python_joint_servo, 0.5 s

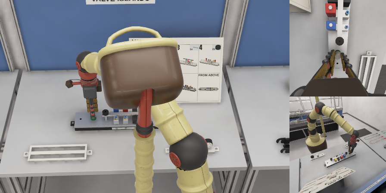R joints -32 22 24 74 0 60 121, 585 351 81, 0 0 -100, -100 -1 0, 21. Torso joints 124. Base. Camera -616 262 1386, 69 -8 -72, -10 -99 1
arm.servo_j([-0.562, 0.379, 0.411, 1.298, 0.005, 1.051, 2.121])
arm.gripper.move(0.021)
torso.move(0.124)
base.move(0.000, 0.000, 0.000)

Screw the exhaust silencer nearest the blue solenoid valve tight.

arm.servo_j([-0.561, 0.379, 0.411, 1.297, 0.006, 1.051, 2.117])
arm.gripper.move(0.036)
